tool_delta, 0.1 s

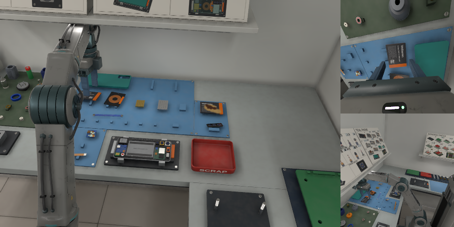R -263 624 810, -1 98 -19, 15 18 97, 67. Base. Camera 666, 2 67 74, 100 -3 0

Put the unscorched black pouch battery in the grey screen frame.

R500501513 B500500500
